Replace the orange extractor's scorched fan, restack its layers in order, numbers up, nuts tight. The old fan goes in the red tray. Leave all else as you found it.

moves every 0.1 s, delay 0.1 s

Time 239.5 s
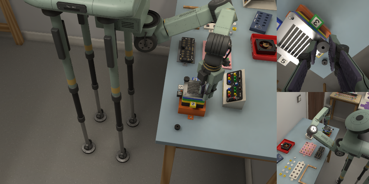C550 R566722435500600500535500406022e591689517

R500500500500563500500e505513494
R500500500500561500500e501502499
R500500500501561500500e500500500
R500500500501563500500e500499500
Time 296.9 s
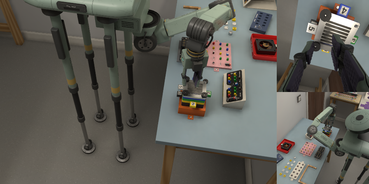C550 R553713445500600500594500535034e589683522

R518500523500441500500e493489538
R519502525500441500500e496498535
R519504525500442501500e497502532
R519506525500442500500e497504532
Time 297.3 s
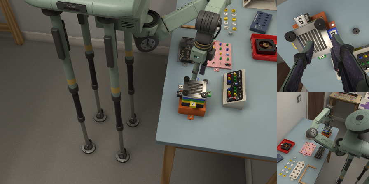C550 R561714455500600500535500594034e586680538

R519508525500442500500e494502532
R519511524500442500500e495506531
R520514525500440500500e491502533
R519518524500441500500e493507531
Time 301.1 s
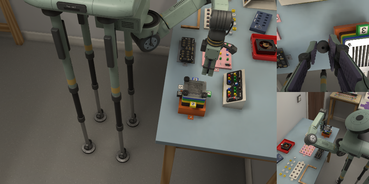C550 R573718463500600500489500401022e584681548

R492491476500442500500e508501471
R493500479500444500500e500493481
R495508486500456500500e497492491
R497513493499471500500e503504497
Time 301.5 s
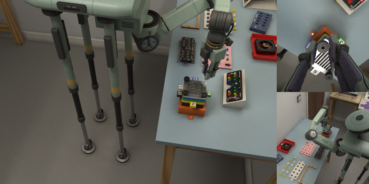C550 R570715454500600501564501423022e585678539

R499511498499485500500e506509498
Re504506499
R500500500
hold
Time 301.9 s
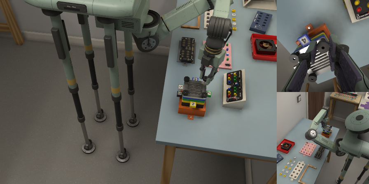C550 R569719453500600500577500436022e586681538

R500500500500498500500
R500501501500489500500
R500502501500480500500
R500504501500484500500
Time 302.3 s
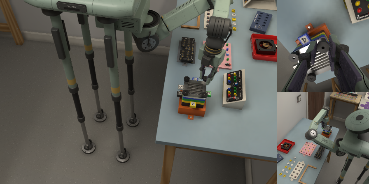C550 R569719453500600500583500444022e585678539

R500504500
R500504500
R500504500
hold
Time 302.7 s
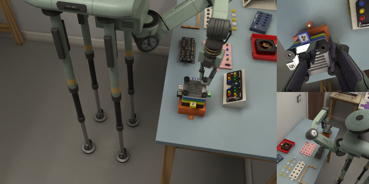C550 R569720453500600500588500453022e584678540

hold
hold
R500502500
R500503500500504500500
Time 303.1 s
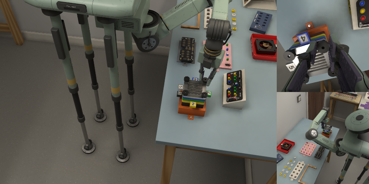C550 R569721453500600500588500453022e584678540

R500503500500524500500
R500501500500547500500e518528490
R500500500500559500500
R500500500500562500500
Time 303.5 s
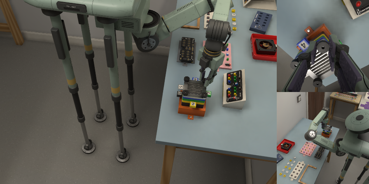C550 R569722453500600500549500413022e590687537

R500500500500562500500e510519491
R500500500500563500500e504509496
R500500500500563500500e500500500
R500500500501561500500e501501499
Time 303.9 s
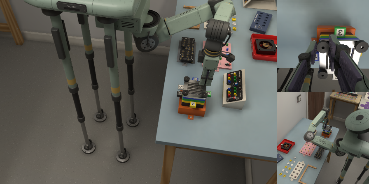C550 R569722453500600500462500407022e592692534

R500500500501561500500e501501499
R500500500501562500500e500500500
R500500501500563500500e499499501
R500500501500563500500e500501500
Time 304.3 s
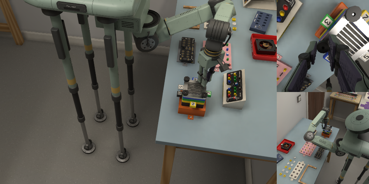C550 R569722453500600500404500471022e593692534

R500500501501562500500e500500500
R500500501501562500500e499497501
R500500501500562500500e499498501
R500500501500562500500e501503499
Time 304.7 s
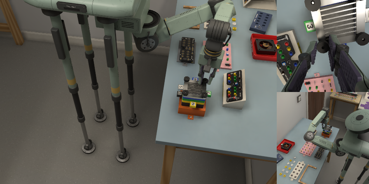C550 R569722453500600500417500556022e593692534

R500500501500563499500e501502499
R500500501500563499500e499497501
R500500501500562499500e499498501
R501500501500563500500e499499501
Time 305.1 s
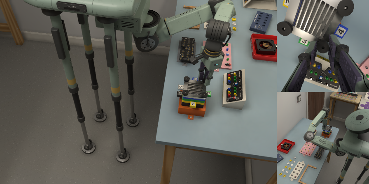C550 R569722453500600500493500600022e593692534

R501500501501562500500e500500500
R501500501500563500500e500500500
R501500501500562499500e500500500
R501500501500561499500e501503498
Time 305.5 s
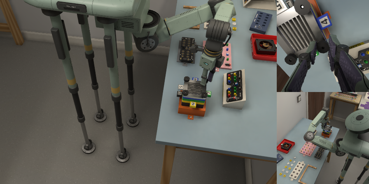C550 R569722453500600500574500568022e593693534

R501500500500562500500e501502499
R501500500501558499500e504508495
R501500500500537499500
hold
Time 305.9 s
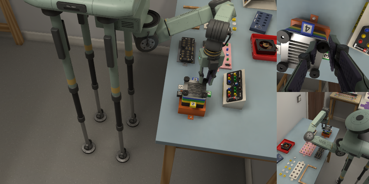C550 R569722453500600500600500498022e594696532

hold
hold
R500500500500475500510e494486508
R500500500500450500509
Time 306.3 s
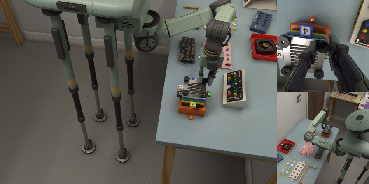C550 R569722453500600500600500508024e594694533

R500500500500438499500
R500500500500438500500
R500500500500439500500e489481509
R501499500499438500500e496493504
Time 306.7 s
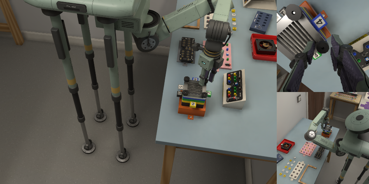C550 R569722453500600500556500583031e588683538

R500500500499439500500e501502501
R500500500500438500500e499499501
R500500500500438500500e498498501
R500500500500438500500e500500500
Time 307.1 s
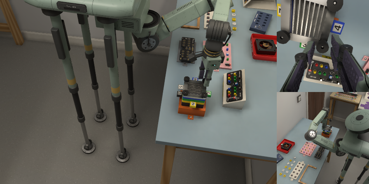C550 R569722453500600500470500595031e587682539

R500500500500438500500e502503500
R500500500500438500500e503504499
R500500500500439500500e500500500
R500500500500438500500e499499501
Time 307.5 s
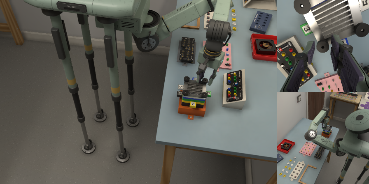C550 R569722453500600500407500537031e588683538

R500500500500438500500e498497502
R500500500500437500500e499498501
R500500500500438500500e501501500
R500500500500437500500e502504499
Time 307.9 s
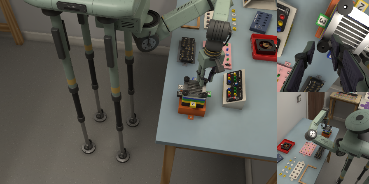C550 R569722453500600500413500451031e587683539

R500500500500437500500e502503499
R500500500500437499500e499498501
R500500500500437499500e499497501
R500500500500438500500e500501500
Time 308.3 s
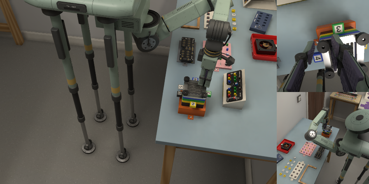C550 R569722453500600500484500401031e587682539

R500500500500437500500e500500500
R500500500500445500487e499499501
R500500500500488500500
R500500500500533500500e514524491
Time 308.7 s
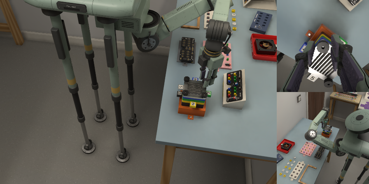C550 R569722453500600500545500411025e588683538

R500500499500557500500
R500500500500561500493e510519491
R500500500500562500500e504508496
R500500500500562500500e503506498
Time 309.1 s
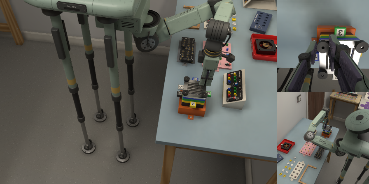C550 R569722453500600500462500407022e592692535

R500500500500562500500e501503499
R500500500500563500500e499498501
R500500501500562500500e499498501
R500500501501562500500e500499500
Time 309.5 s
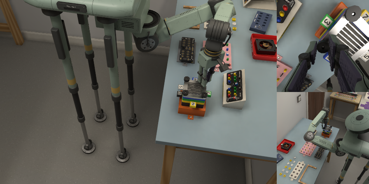C550 R569722453500600500404500470022e593692535

R500500501501563500500e500500499
R500500501500563500500e499499500
R500500501500561500500e500501500
R500500501500562500500e500500500
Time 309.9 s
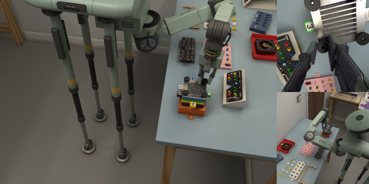C550 R569722453500600500418500557022e593692534

R500500501500562500500e500500499
R500500501500563499500e500500500
R500500501500563499500e500501499
R500500501500562500500e500500500
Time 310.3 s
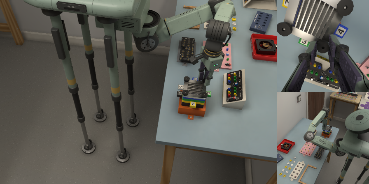C550 R569722453500600500493500600022e593693534

R500500501501562500500e500500500
R500500501500562500500e499498501
R500500501500562500500e498496502
R500500501500561499500e502504498
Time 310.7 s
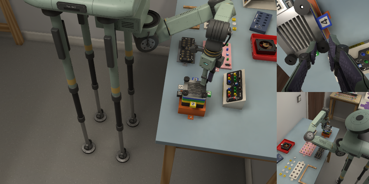C550 R569722453500600500574501567022e592692535

R500500501500562499500e502505497
R500500500501558500500e504509494
R500500500501537500500
R500500500500514500500
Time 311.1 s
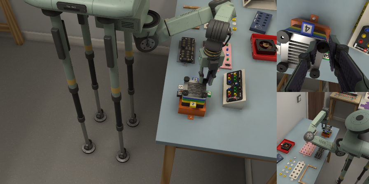C550 R569722453500600500600500499022e594696532

hold
hold
R500500500500475500510
R500500500500450500509
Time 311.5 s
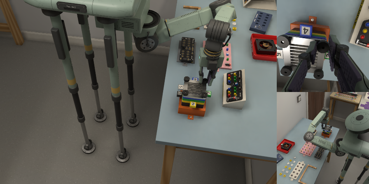C550 R569722453500600500600500508022e594694533

R500500500500438500500e484467517
R500500500500438500500
R501500500500438500500e488480509
R500500500500438500500e497496503
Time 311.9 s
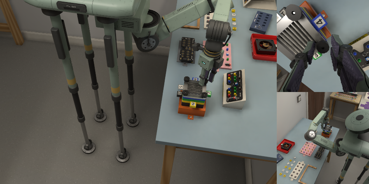C550 R569722453500600500557500582031e587683538

R500500500499437500500e502504500
R500500500500437500500e500500501
R500500500500438500500e499498501
R500500500500438500500e500499500
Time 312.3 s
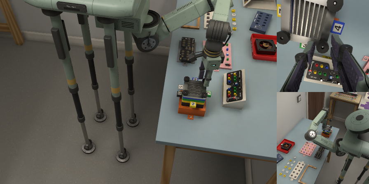C550 R569722453500600500470500596031e587683539

R500500500500438500500e502503500
R500500500500439500500e501501500
R500500500500438500500e500500500
R500500500500437500500e500500500
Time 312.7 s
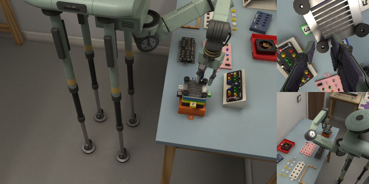C550 R569722453500600500407500538031e588683538

R500500500500437500500e499499501
R500500500500437500500e499499501
R500500500500438500500e501502500
R500500500500437500500e502504499
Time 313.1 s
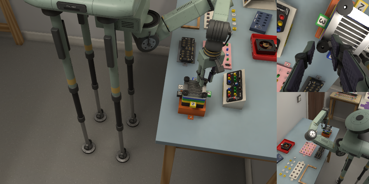C550 R569722453500600500413500450031e587683539

R500500500500438500500e499498501
R500500500500438500500e498497501
R500500500500438500500e500500500
R500500500500437500500e502504498
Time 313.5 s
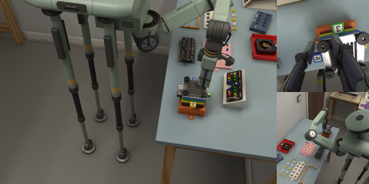C550 R569722453500600500486500401031e587683539

R500500500500439500500e500500500
R500500500500447500487e499498500
R500500500500487500500
R500500500500532500500e514523490
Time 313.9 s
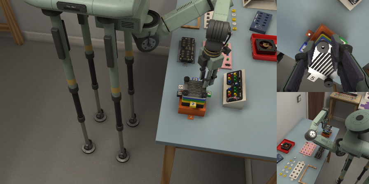C550 R569722453500600500545500411026e588684538

R500500500500558500500
R500500500500562500500e510520490
R500500500500562500500e504509495
R500500500500562500493e501502499
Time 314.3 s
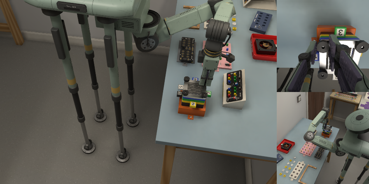C550 R569722453500600500463500407022e593692534

R500500500500562500504e500500499
R500500500500563500500e499499500
R500500500500562500500e500501499
R500500500500562500500e500500500
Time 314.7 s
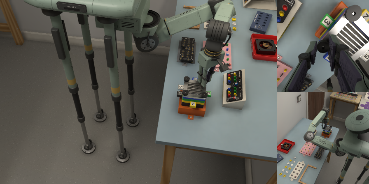C550 R569722453500600500404500472022e593693534

R500500500500562500500e501501499
R499500500500563500500e500499500
R499500500500562500500e498496502
R499500500500561500500e499499501
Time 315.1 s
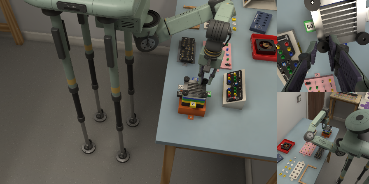C550 R569722453500600500417500556022e592692534

R500500501500563500500e501503499
R500500501500564500500e501502499
R500500501500563500500e499497502
R500500501500562500500e500499500
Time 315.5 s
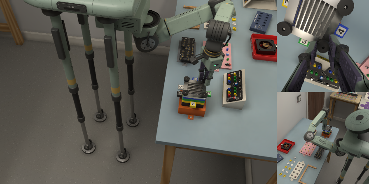C550 R569722453500600500494500600022e593692534

R500500501500561500500e501503499
R500500501500562500500e500501500
R500500501500563500500e499498502
R500500501500562500500e500500501
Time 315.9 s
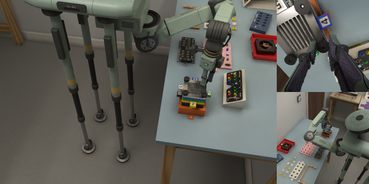C550 R569722453500600500574500568022e593692534

R500500501500562500500e501503499
R500500501500557500500
R500500501500536500500
R501500501500515500500
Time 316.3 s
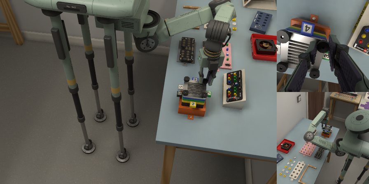C550 R569722453500600500600500497022e594696532

hold
hold
R500500501500475500510e494485509
R500500501500450500509
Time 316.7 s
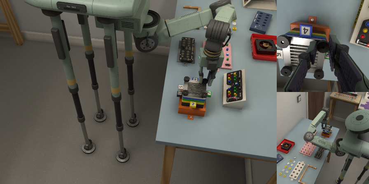C550 R569722453500600500600500508023e594695533

R500500500500438500500
R500500499500437500500
R501500500500439500500e488479509
R500500500500438500500e496493504
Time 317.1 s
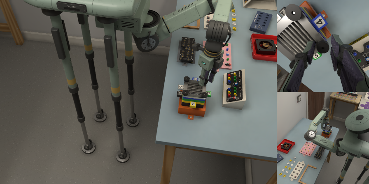C550 R569722453500600500557500582031e588683538

R500500500499437500500e499499501
R500500500499438500500e499500501
R500499500500437500500e499499500
R500500500500438500500e500500499
